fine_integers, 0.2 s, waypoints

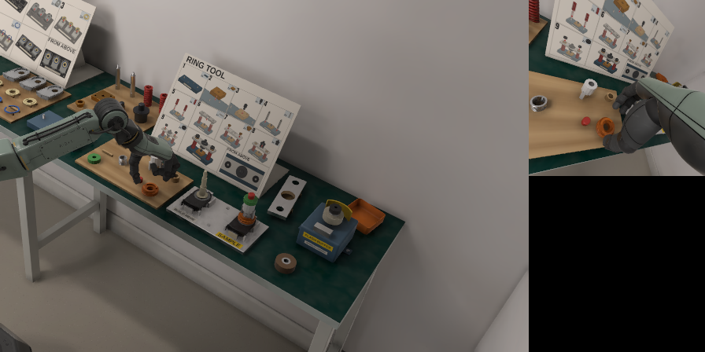R 641 45 845, 1 0 -100, 100 1 1, 60, tips 20 17 149, 31 96 150, 8 96 149, -13 48 80. Camera 172 -1151 1863, 46 65 -60, 87 -45 18
64097,4535,84456,22029,22335,59,6008,1954,1671,14858,3097,9571,14952,806,9607,14949,-1325,4808,7976

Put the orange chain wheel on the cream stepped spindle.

64073,4577,84071,22018,22446,70,6029,1984,1647,14857,3094,9592,14953,802,9614,14945,-1323,4808,7986
